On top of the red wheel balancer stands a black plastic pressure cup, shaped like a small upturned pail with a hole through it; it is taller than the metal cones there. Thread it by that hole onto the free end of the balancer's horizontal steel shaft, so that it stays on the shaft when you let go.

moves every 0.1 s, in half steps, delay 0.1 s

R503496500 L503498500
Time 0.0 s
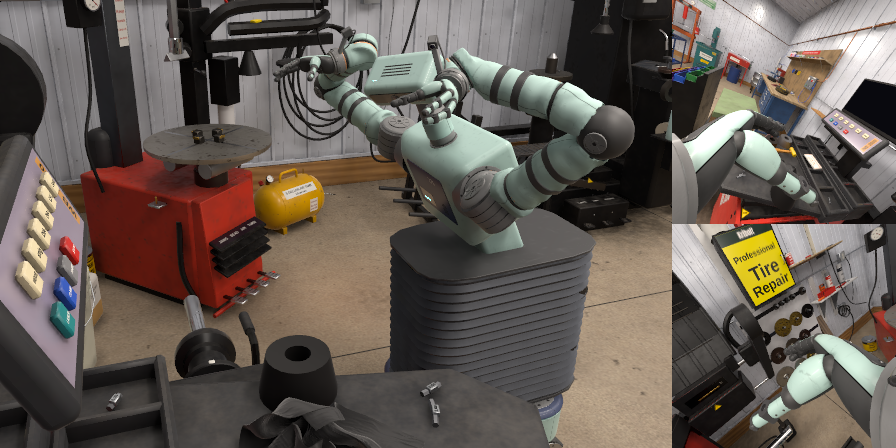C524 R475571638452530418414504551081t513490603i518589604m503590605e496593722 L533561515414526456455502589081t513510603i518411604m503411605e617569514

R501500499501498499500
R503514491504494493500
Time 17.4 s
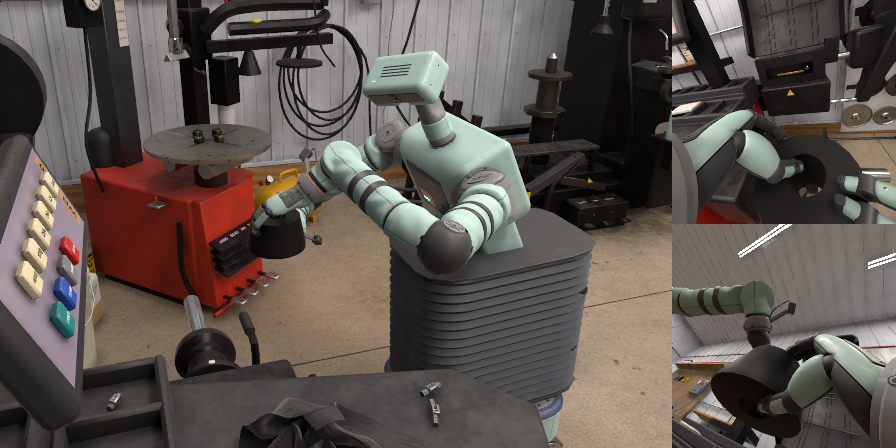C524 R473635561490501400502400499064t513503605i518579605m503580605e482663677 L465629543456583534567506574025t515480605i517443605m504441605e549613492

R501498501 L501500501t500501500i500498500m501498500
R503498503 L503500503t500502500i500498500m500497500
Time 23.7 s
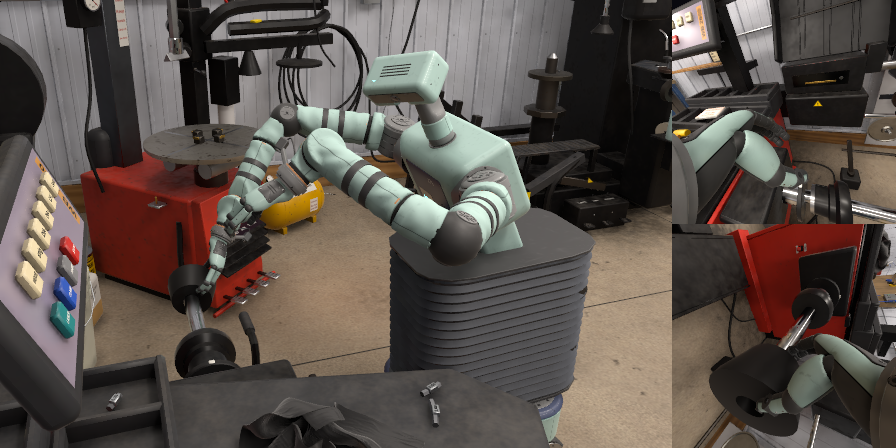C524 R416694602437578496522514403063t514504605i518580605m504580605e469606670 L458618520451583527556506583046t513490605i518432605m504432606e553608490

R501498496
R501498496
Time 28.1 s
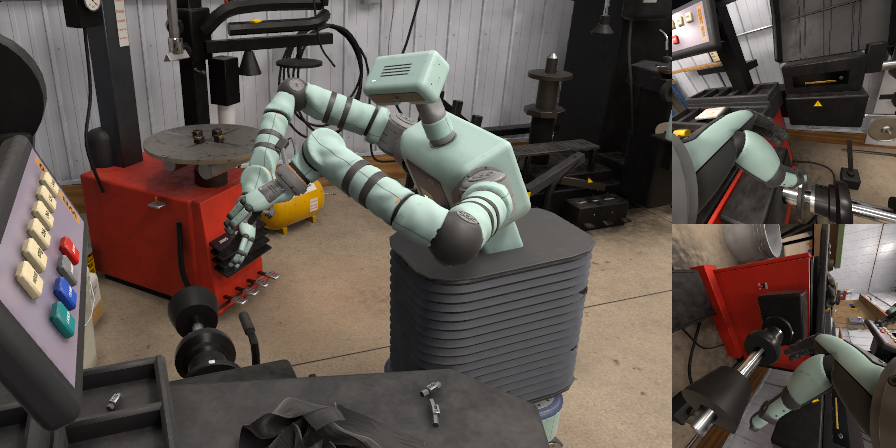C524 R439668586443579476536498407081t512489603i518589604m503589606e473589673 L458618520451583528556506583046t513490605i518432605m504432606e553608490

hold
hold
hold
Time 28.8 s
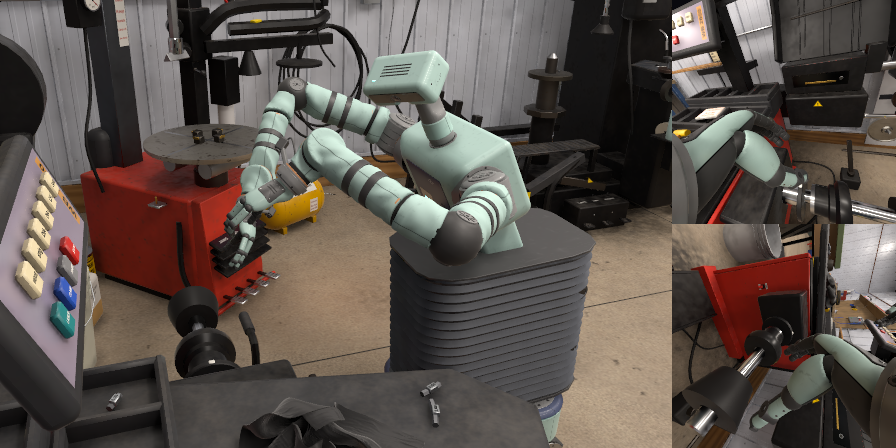C524 R439668585443579476536498407081t512489603i518589604m503589606e473589673 L458617520451583527556506582046t513490605i518432605m504432606e553608490

hold
hold
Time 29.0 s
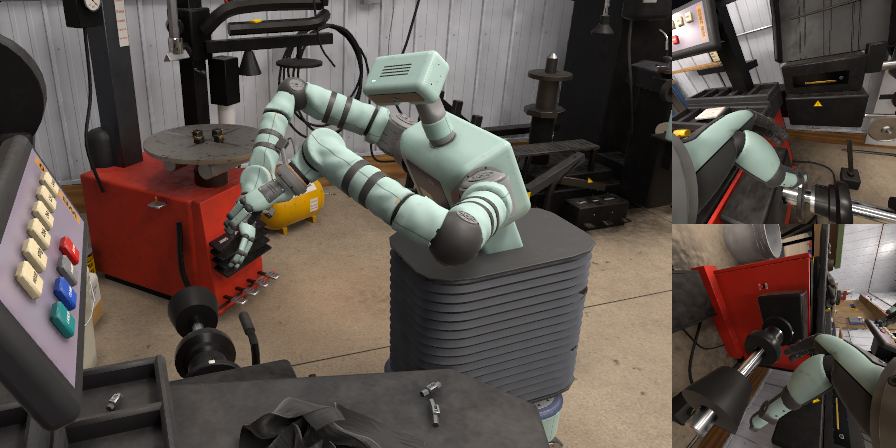C524 R439668585443579476536498407081t512489603i518589604m503589606e473589673 L458618520451583527556506583046t513490605i518432605m504432606e553608490

hold
hold
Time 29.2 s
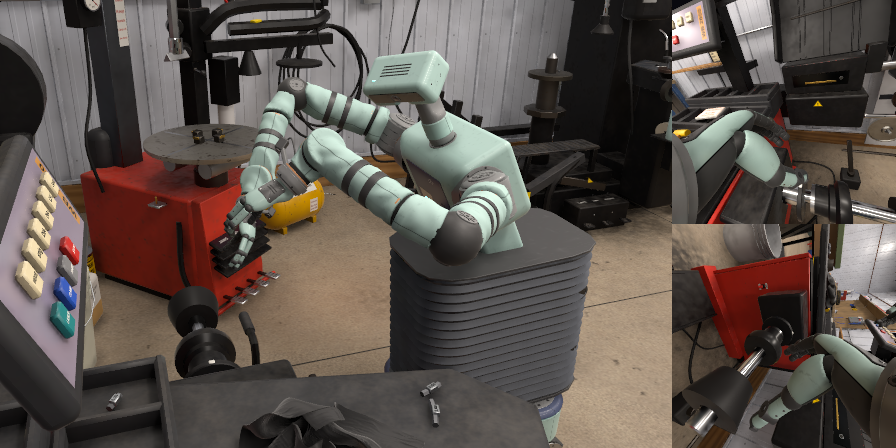C524 R439668585443579476536498407081t512489603i518589604m503589606e473589673 L458617520451583527556506583046t513490605i518432605m504432606e553608490

hold
hold
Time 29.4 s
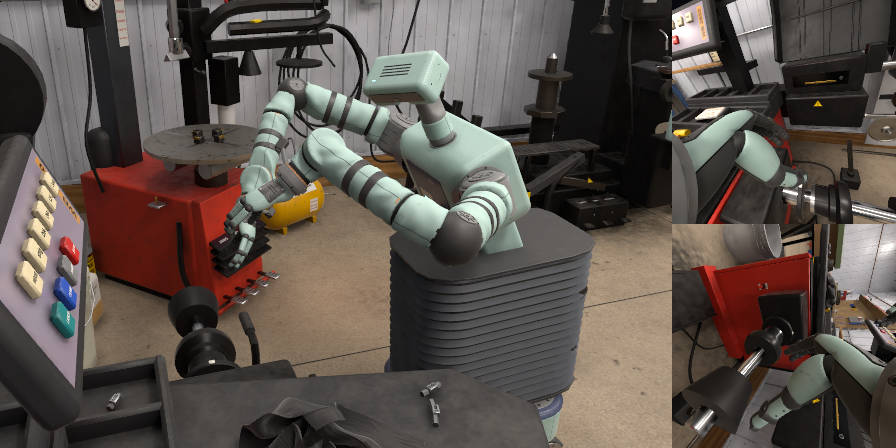C524 R439668585443579476536498407081t512489603i518589604m503589606e473589673 L458617520451583527556506583046t513490605i518432605m504432606e553608490

hold
hold
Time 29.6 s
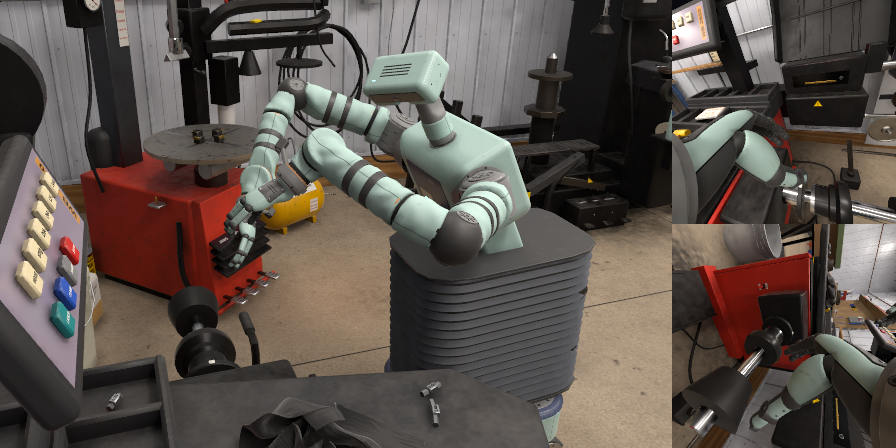C524 R439668585443579476536498407081t512489603i518589604m503589606e473589673 L458617520451583527556506583046t513490605i518432605m504432606e553608490

done
